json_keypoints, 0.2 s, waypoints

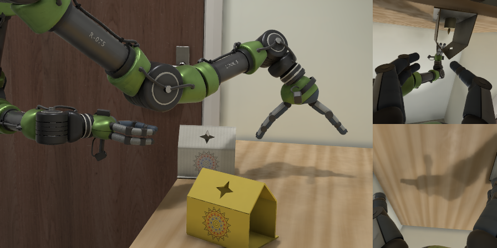R 760 -33 100, 8 -4 -100, -90 42 -9, 126, tips 0 -102 128, 12 102 129, -12 102 128. L 397 56 112, 94 -33 -10, 34 94 0, 60, tips 0 39 145, 12 -38 146, -12 -37 147. Base. Camera 50 -1377 465, 29 93 -22, 96 -29 2
{"right": {"points": [750.3, -28.1, 219.9, 826.2, -63.3, 107.0, 694.1, -2.2, 93.7], "thumb": [0.0, -101.5, 127.8], "index": [11.5, 101.9, 128.8], "middle": [-11.5, 102.4, 128.5]}, "left": {"points": [284.4, 96.2, 124.0, 410.3, 93.6, 111.5, 383.4, 18.4, 111.7], "thumb": [0.0, 39.2, 145.4], "index": [11.5, -38.1, 146.5], "middle": [-11.5, -37.4, 146.8]}, "base": [0.0, 0.0, 0.000]}

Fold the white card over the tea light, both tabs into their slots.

{"done": true}
